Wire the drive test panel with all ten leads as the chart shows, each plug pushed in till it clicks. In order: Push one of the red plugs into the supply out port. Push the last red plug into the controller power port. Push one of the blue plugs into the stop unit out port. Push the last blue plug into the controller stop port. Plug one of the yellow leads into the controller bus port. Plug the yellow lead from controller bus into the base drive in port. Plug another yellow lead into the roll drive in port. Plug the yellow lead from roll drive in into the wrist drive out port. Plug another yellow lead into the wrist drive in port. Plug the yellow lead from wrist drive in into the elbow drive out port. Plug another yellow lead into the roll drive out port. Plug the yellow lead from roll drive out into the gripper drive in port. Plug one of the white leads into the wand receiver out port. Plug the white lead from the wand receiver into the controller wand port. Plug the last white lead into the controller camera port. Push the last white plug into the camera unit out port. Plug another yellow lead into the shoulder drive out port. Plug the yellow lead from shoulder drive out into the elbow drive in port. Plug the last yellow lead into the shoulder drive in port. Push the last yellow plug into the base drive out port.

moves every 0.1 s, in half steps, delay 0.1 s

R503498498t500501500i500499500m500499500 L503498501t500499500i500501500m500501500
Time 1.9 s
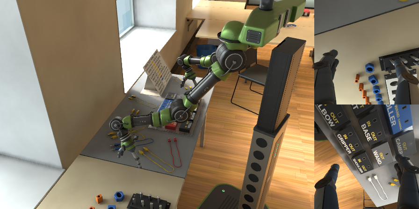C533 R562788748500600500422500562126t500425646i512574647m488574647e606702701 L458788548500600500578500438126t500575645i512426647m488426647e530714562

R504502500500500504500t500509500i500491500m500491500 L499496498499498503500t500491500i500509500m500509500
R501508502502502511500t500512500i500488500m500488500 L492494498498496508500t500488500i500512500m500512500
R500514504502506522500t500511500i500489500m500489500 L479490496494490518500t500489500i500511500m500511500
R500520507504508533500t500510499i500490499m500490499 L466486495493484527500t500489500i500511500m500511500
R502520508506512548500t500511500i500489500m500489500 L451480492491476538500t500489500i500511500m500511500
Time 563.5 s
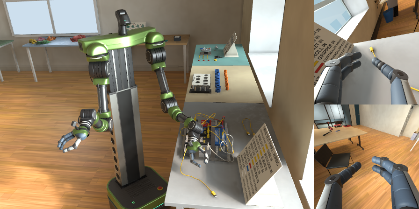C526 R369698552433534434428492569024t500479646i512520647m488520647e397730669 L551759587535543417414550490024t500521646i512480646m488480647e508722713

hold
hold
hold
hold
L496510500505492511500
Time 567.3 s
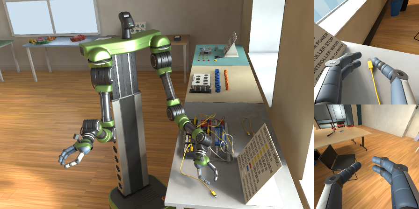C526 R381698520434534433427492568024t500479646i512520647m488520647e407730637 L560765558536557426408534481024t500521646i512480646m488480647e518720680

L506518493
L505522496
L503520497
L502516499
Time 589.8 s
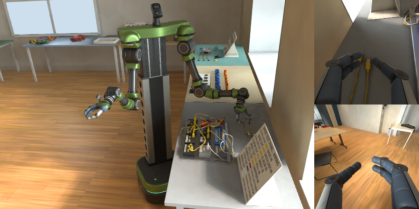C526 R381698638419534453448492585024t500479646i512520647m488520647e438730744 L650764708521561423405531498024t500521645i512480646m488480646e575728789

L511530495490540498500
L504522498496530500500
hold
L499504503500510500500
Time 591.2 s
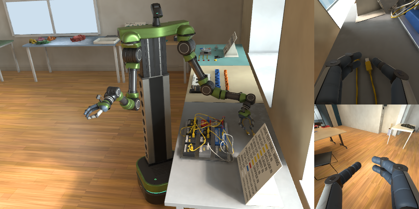C526 R381698638419534453448492585024t500479646i512520647m488520647e438730744 L652774708503556417408533519024t500521645i512480646m488480646e589721784

L502538506t500496499i500503499m500503499
L499526503t500497500i500503500m500503500
L499516503t500498500i500501500
L498508501t500494498i500505499m500505499
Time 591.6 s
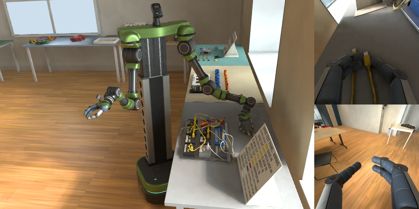C526 R381697638419534453448492585024t500479646i512520647m488520647e438730744 L653781709504556418407533519019t500518645i512483646m488482646e591720784

L498504501t500499500i500501500m500501500
Lt500495498i500505499m500504499
Lt500491497i500507498m500507498
Lt500489496i500509497m500509497
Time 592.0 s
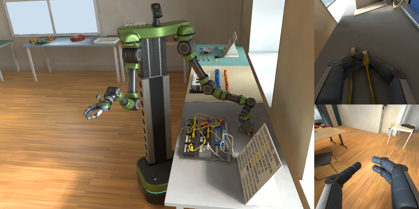C526 R381698638419534453448492585024t500479646i512520647m488520647e438730744 L653782709504557418407533518013t500515644i512485646m488485646e591720784

Lt500495499i500503499m500506498
Lt500499501i500499501m500505499
hold
Lt500498500i500499501m500506499
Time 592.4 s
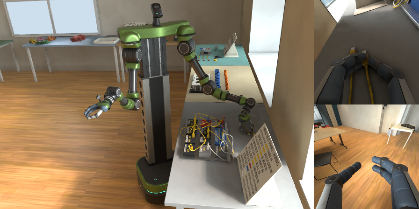C526 R381698638419534453448492585024t500479646i512520647m488520647e438730744 L653783709504557418407533519007t500512644i512491644m488485646e591720784

Lt500496499i500501500m500507498
Lt500497499i500501500
Lt500495498i500502499m500508497
Lt500494497i500502499m500509497
L499494503t500489494i500506497m500513495
L501486502t500492496i500504499m500511496
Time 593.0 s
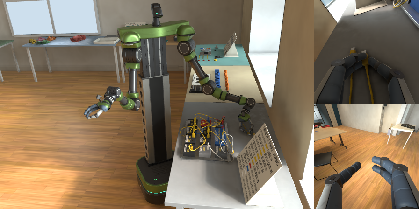C526 R381698638419534453448492585024t500479646i512520647m488520647e438730744 L653783709504557418407533518006t500511644i512492644m488485646e591720784

L502472499502500499500t500492497i500503499m500512496
L504454498t500493498m500513495
L507442497506498498500
L513436495510496494500
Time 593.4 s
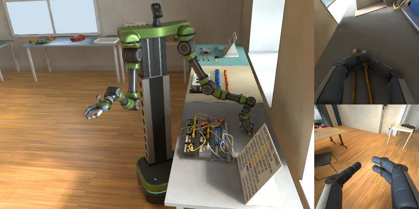C526 R381697638419534453448492585024t500479646i512520647m488520647e438730744 L653779708504557418407533519003t500510643i512496643m488485647e590721784

L522438491517494489500
L533442486523492482500
L542446482528490478500
L548448480529486475500
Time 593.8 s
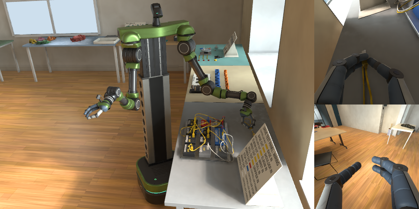C526 R381697638419534453448492585024t500479646i512520647m488520647e438730744 L656770707509563423409536519003t500510644i512496643m488485647e589721783

L551446481529484475500i500501500m500514495
L552440480527482471500
L553434482525480472500
L551428483523478471500
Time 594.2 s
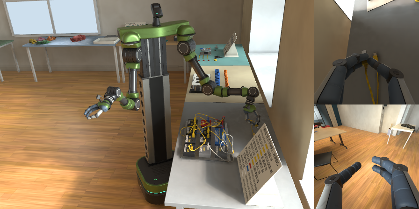C526 R381698638419534453448492585024t500479646i512520647m488520647e438730744 L665762704524572435413545518003t500510644i512496643m488485647e591719779

L550420484520476470500
L548414484517474469500
L545410483515472468500
L543404484513470469500
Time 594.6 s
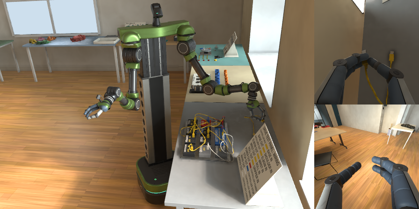C526 R381698638419534453448492585024t500479646i512520647m488520647e438730744 L673751702542574448419557514002t500510644i512496643m488485647e592717774

L540398486510470468500
L537392489508468468500
L531386491506468467500m500515494
L527384493501468467500
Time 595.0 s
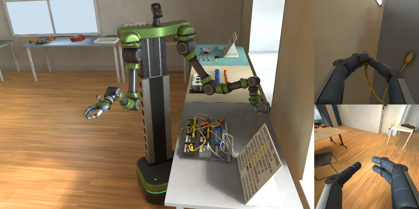C526 R381698638419534453448492585024t500479646i512520647m488520647e438730744 L681736700562568461428569506002t500510644i512496643m488485647e593714769

L521380493499466468500
L516378498495466467500
L510374498493464468500
L505372502491464469500
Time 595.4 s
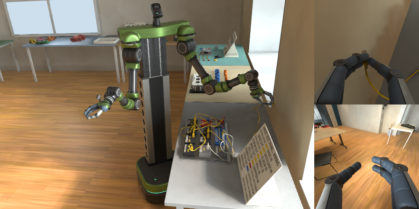C526 R381698638419534453448492585024t500479646i512520647m488520647e438730744 L685717698579556474441581494002t500510644i512496643m488485647e593712764

L500370504489464468500
L493370509487464469500
L488370512483464470500
L483368516481464469500
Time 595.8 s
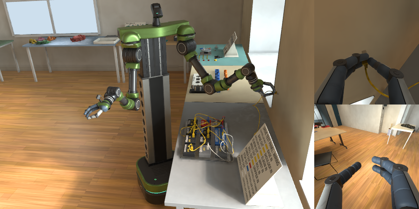C526 R381698638419534453448492585024t500479646i512520647m488520647e438730744 L686697699591540488458589480002t500510644i512496643m488485647e593709759

L478370520479464470500
L471372523477464471500
L466374527475464471500
L459378530471464473500
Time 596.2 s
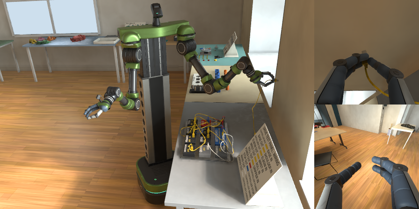C526 R381698638419534453448492585024t500479646i512520647m488520647e438730744 L683676702597525503478591464002t500510644i512496643m488485647e592706753

L456380536470464474500
L451384538468464475500m500515494
L446390542466466475500
L443394545463466474500
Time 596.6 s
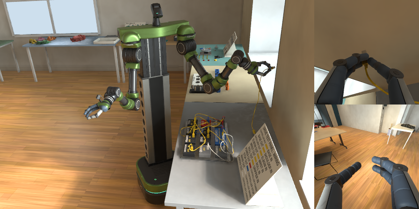C526 R381698638419534453448492585024t500479646i512520647m488520647e438730744 L677657707597513518499585448002t500510644i512497643m488485647e590703748

L438402550461466475500
L435406553460466476500t500490496i500503499m500517493
L433410556458468478500t500493498i500501500m500515494
L431416559457468479500t500490496i500502499m500518492
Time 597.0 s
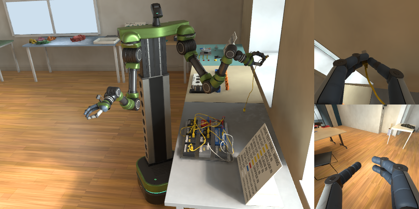C526 R381698638419534453448492585024t500479646i512520647m488520647e438730744 L668641714594505534520572433002t500510644i512497643m488485647e588700743

L431426559457470481500t500493498i500499501m500515494
L436438555460472482500t500493497
L447452548468478485500t500490496i500501500m500517493
L460466539474482489500t500491496i500501499m500516493
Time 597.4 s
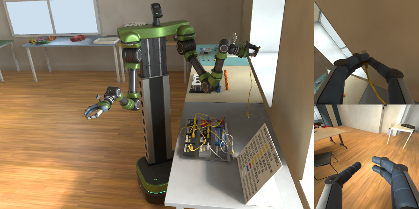C526 R381698638419534453448492585024t500479646i512520647m488520647e438730744 L657629723588505548538552424002t500511644i512497643m488485647e585697738

L474480526t500492497i500499500m500515494
L486490514i500499500
L495496509497496497500
hold
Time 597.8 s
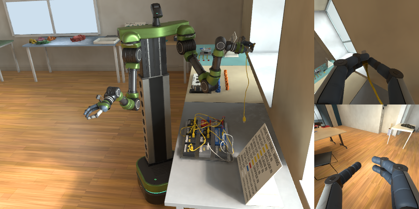C526 R381698638419534453448492585024t500479646i512520647m488520647e438730744 L652625728584507553546541421002t500510644i512497643m488485647e584695736

hold
L499498503500500500500
hold
hold
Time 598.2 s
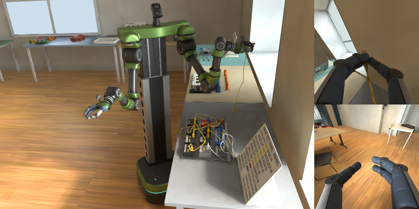C526 R381698638419534453448492585024t500479646i512520647m488520647e438730744 L651625728584506554548540422002t500510644i512497643m488485647e583696736

hold
hold
hold
hold
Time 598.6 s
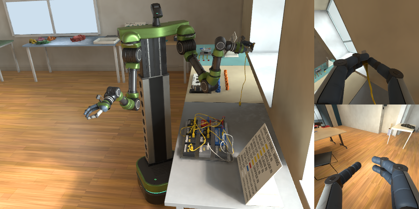C526 R381698638419534453448492585024t500479646i512520647m488520647e438730744 L651625728584507554547540422002t500510644i512497643m488485647e583695736

hold
hold
hold
hold
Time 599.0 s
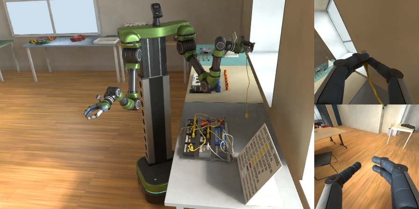C526 R381698638419534453448492585024t500479646i512520647m488520647e438730744 L651625728584507554547540422002t500510644i512497643m488485647e583695736

hold
hold
hold
hold
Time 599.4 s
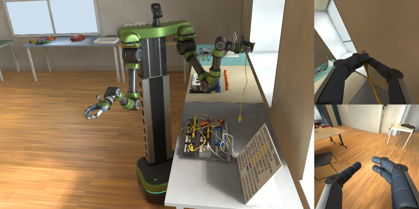C526 R381698638419534453448492585024t500479646i512520647m488520647e438730744 L651625728584507554547540422002t500510644i512497643m488485647e583695736

hold
hold
hold
hold
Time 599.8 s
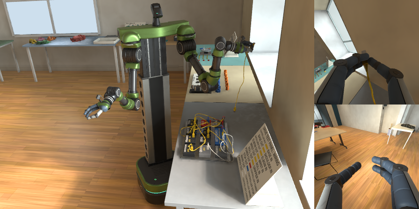C526 R381698638419534453448492585024t500479646i512520647m488520647e438730744 L651625728584507554547540422002t500510644i512497643m488485647e583695736

hold
L502496490501504502500
L503492475501508502500
L504486446503516503500
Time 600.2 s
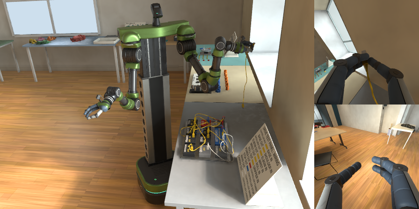C526 R381698638419534453448492585024t500479646i512520647m488520647e438730744 L651625728584507554547541422002t500510644i512497643m488485647e583695736

L504480422506522504500
L505474394507530506500
L502472376509536507500
L497468363509540507500
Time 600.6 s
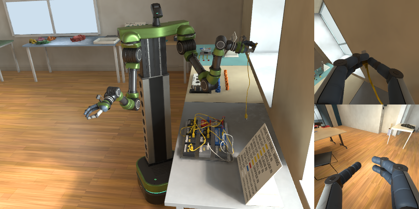C526 R381698638419534453448492585024t500479646i512520647m488520647e438730744 L652622717589507545538544419002t500510644i512497643m488485647e583691732

L489468359509542507500t500490495i500502499m500518492
L483468360510542509500t500487494i500504498m500520491
L477468362510542509500t500485492i500506497m500522490
L469470363508542510500t500483491i500507496m500524488
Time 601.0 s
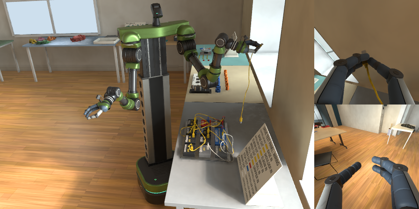C526 R381698638419534453448492585024t500479646i512520647m488520647e438730744 L652618694596509526519549415001t500510644i512498642m488485647e581683726

L463470366508542508500t500481490i500507496m500526487
L457470371508542508500t500480489i500507496m500527486
L451470373508542508500t500480490m500528486
L446470377508542510500i500506497
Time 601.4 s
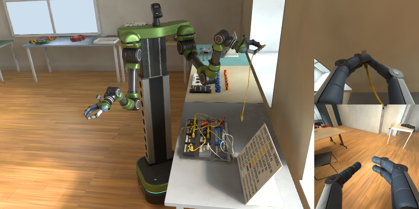C526 R381698638419534453448492585024t500479646i512520647m488520647e438730744 L647613672599513506498554416000t500509643i512502640m488485647e578674720

L439472380508542510500
L434472384508542510500
L428474389506542510500
L422476392506544510500
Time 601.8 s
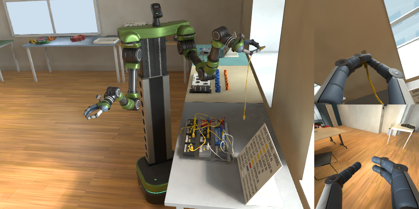C526 R381698638419534453448492585024t500479646i512520647m488520647e438730744 L638609652597518485477557421000t500509643i512502640m488485647e575664716

L417480394507544512500
L410486394507544512500
L402492396506542515500
L397498400506542515500
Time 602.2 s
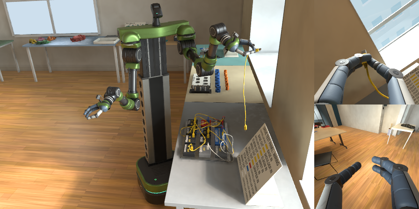C526 R381698638419534453448492585024t500479646i512520647m488520647e438730744 L625606634590525464457558431000t500509643i512502640m488485647e571654712

L391502405504542516500
L386504409505542517500
L380504416505542517500
L376504422506542519500
